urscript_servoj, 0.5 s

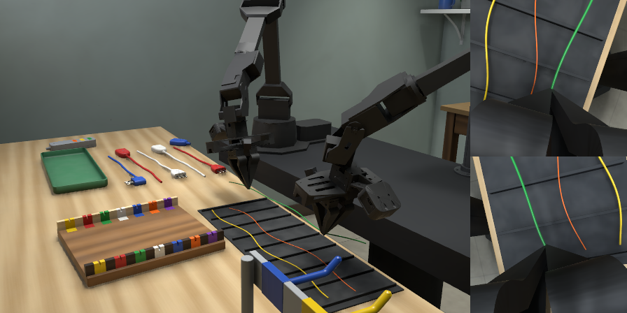R joints 43 16 111 16 44 123, 337 -156 58, 0 26 -96, 100 -1 0, 0. L joints 48 21 103 14 45 129, 338 112 57, 1 -27 -96, -100 0 -1, 0. Camera 852 727 420, -46 -84 -28, -87 49 -1
servoj([0.7537, 0.2735, 1.9324, 0.2826, 0.7709, 2.1458]) # right
rq_move(255) # right
servoj([0.8336, 0.3587, 1.8029, 0.2465, 0.7843, 2.2477]) # left
rq_move(255) # left

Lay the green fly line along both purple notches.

servoj([0.7342, 0.2644, 1.9190, 0.2816, 0.7979, 2.1238]) # right
servoj([0.8253, 0.3588, 1.7721, 0.2492, 0.8158, 2.2405]) # left
